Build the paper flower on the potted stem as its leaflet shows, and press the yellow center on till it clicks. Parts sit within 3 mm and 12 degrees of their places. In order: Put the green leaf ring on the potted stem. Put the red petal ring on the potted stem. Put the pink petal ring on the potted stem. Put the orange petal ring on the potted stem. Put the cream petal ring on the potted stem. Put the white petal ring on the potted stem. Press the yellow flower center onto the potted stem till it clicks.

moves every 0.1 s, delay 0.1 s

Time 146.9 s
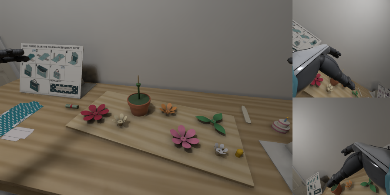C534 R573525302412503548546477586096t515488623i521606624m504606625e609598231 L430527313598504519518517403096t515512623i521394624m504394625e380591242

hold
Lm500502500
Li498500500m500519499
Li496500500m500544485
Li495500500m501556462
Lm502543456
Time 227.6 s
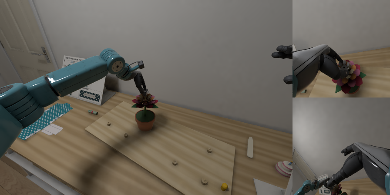C534 R576526316412503548546477586096t515488623i521606624m504606625e617591231 L500581382545589497492501400018t515476624i515430625m506456569e422552311

L500508499
L500506500
L500504500
L500503500
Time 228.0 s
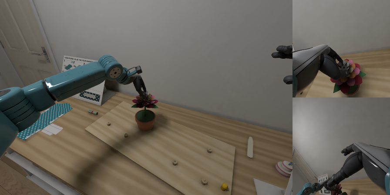C534 R576526316412503548546477586096t515488623i521606624m504606625e617591231 L500584382547588498491502400018t515476624i515430625m506456569e420553311

L500503500
L500503500
L500503500
L500503500
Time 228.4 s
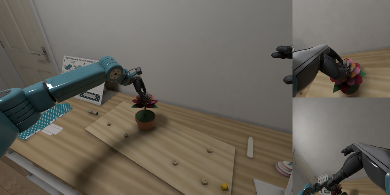C534 R576526316412503548546477586096t515488623i521606624m504606625e617591231 L500585382547588498491502400018t515476624i515430625m506456569e420553311

L500503500
L500503500
L500502500
hold
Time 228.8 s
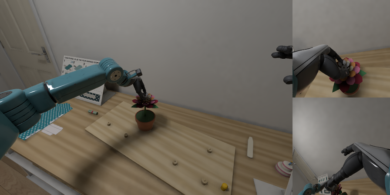C534 R576526316412503548546477586096t515488623i521606624m504606625e617591231 L500586381547588498491502400018t515476624i515430625m506456569e420554311

hold
L500499500t500499500i501502500
L500498500t500501500i500501500
L500497500i500499500
L500497500t500502500i500498500
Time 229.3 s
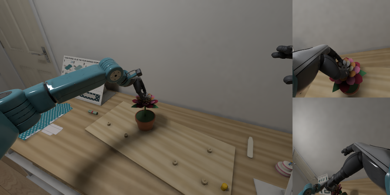C534 R576526316412503548546477586096t515488623i521606624m504606625e617591231 L500586381547588498491502400019t515477624i515430625m506456569e420554311

Lt500502500i500497500
L500499500t500503500i500497500
L500497500t500503500i500497500m500500502
L500493500m500500504
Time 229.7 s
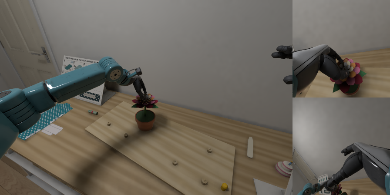C534 R576526316412503548546477586096t515488623i521606624m504606625e617591231 L500585381547588498491502400022t515479624i515427625m506456569e420554311

L496487500t500502500i500498500m500500504
L492482500m500500503
L488480501
L487481501m500500501
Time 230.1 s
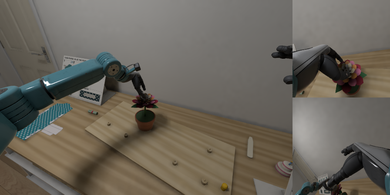C534 R576526316412503548546477586096t515488623i521606624m504606625e617591231 L499580382547588498491502400026t515482624i515425625m506457573e419551311

L490489501
hold
hold
hold
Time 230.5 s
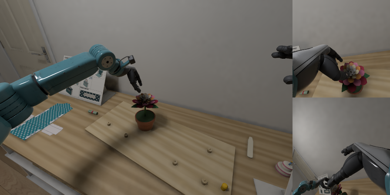C534 R576526316412503548546477586096t515488623i521606624m504606625e617591231 L495575382547588498491502400026t515482624i515424625m506457574e417549310

L505500494500500499500
L511501488t500496500i500504500m500500499
L520503479499500499500t500498500i500502500m500500501e500499500
L528504471499500498500m499500500
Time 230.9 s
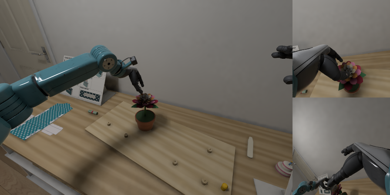C534 R576526316412503548546477586096t515488623i521606624m504606625e617591231 L499575377548588497491502400023t515480624i515427625m506457574e417550310

L534505465499500497500t500496500i500503500m500500498
L537506461499499497500t500499500i500501500m500499500
L538506459499499498500t500497500i500503500m500500499
L538506459499500498500t500501500i500500501m500500502e517503505
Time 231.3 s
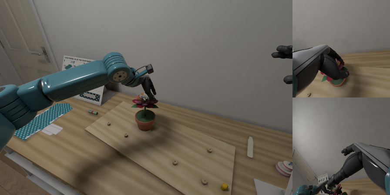C534 R576526316412503548546477586096t515488623i521606624m504606625e617591231 L514577361552586497492501400021t515478624i515428625m506456573e420552311

L537509460499500497500i500500501e519504505
L535513461i500499500e520508504
L532519463499500498500e521513503
L530524465e522516502
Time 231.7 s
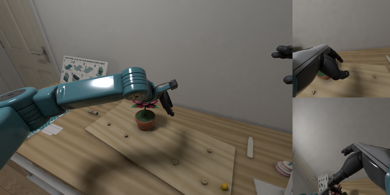C534 R576526316412503548546477586096t515488623i521606624m504606625e617591231 L529583344554584497493501400022t515479624i515428626m506457574e429555313

L527529467e523517501
L526531467500500499500e523519500
L526531467e525521498
L525532467e527522497
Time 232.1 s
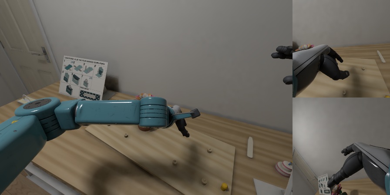C534 R576526316412503548546477586096t515488623i521606624m504606625e617591231 L540596330555583497493501400022t515479624i515427625m506457575e439563312

L525532467e528522495
L526532468499500499500e528523492
L526532468e529523490
L525532468500500499500e529522488
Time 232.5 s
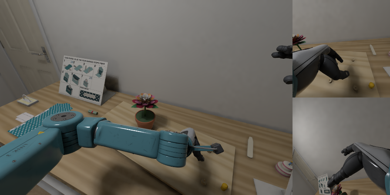C534 R576526316412503548546477586096t515488623i521606624m504606625e617591231 L550607318556583496493500400022t515479624i515427625m506457575e448570310

L523529470e527521487
L520525474e524518487
L515519480e518513490
L510512487e511508493
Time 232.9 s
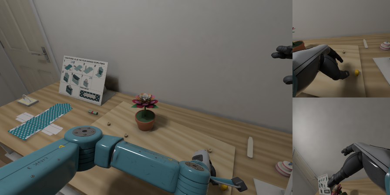C534 R576526316412503548546477586096t515488623i521606624m504606625e617591231 L559619305557582496493500400022t515479624i515427625m506457575e459579305

L504506494e505504496
L501502498e501501499
hold
hold
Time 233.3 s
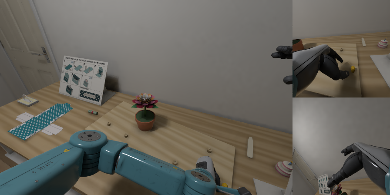C534 R577526316412503548546477586096t515488623i521606624m504606625e617591231 L561621303557582496493500400022t515479624i515427625m506457575e463581303

L506502500500500499500
L512505499
L518509498e515509490
L521512498e517514485
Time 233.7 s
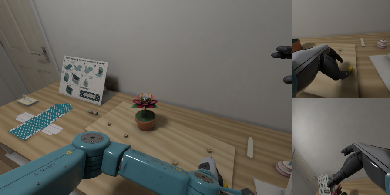C534 R576526316412503548546477586096t515488623i521606624m504606625e617591231 L564623303557582496493500400022t515479624i515427625m506457575e464582302

L516514499e512514486
L509515499e506514488
L503512500e501514491
L500508500e499511493
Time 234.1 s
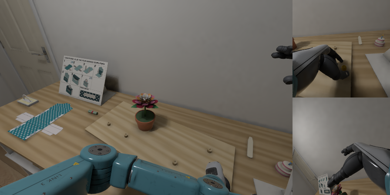C534 R576526316412503548546477586096t515488623i521606624m504606625e617591231 L570629302557582496493500400022t515479624i515427625m506457575e470589295

L500503500e499506496
hold
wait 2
Lt500495500i500505500
hold
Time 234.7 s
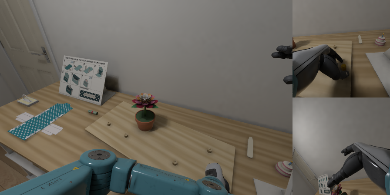C534 R576526316412503548546477586096t515488623i521606624m504606625e617591231 L570630302557582496493500400022t515479624i515427625m506457575e469590294

Li500505500
Lt500496500i500505500
Lt500497500i500505500
Lt500497500i500505500
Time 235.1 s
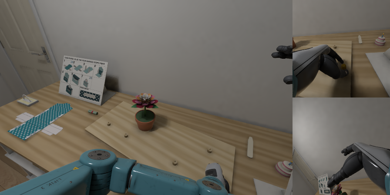C534 R576526316412503548546477586096t515488623i521606624m504606625e617591231 L570630302557582496493500400014t515474624i515433626m506457575e469590294

Lt500496500i500506500
Li500506500
Lt500496500i500506500
Lt500499500i500502499
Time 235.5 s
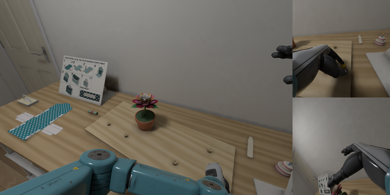C534 R576526316412503548546477586096t515488623i521606624m504606625e617591231 L570630302557582496493500400007t515470624i515439626m506457575e469590294

Lt500495499i501506498m500500499
Lt501490497i502511496m500500497
Lt501487496i502513496
Lm500500497
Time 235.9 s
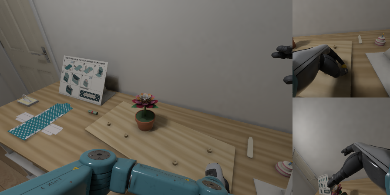C534 R576526316412503548546477586096t515488623i521606624m504606625e617591231 L570630302557582496493500400006t515470624i516441625m506456574e469590294

Lt501487496i502513495m500500497
Lm500500497
L500499500m500500497
L500497500
